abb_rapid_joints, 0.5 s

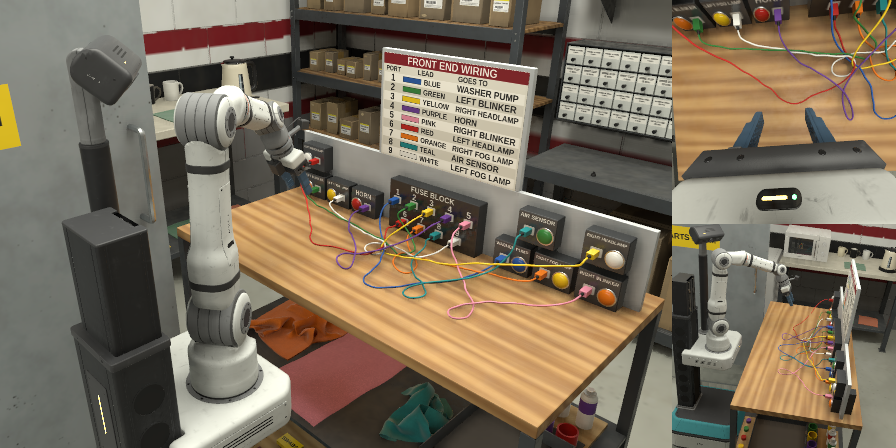R joints -34 -3 112 -18 50 43, 474 216 176, 44 1 -90, 1 -100 -1, 60. Torso joints 362. Base. Camera -522 -926 748, 64 65 -41, 71 -70 0
MoveAbsJ [-34.2,-2.6,111.9,-18.4,49.8,43.3], vmax, fine, tool0;
g_MoveTo 59.7;
Set_torso [361.7];
Set_base [0.0,0.0,0.0];

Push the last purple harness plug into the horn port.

MoveAbsJ [-36.0,-5.0,112.7,-18.1,52.8,44.2], vmax, fine, tool0;
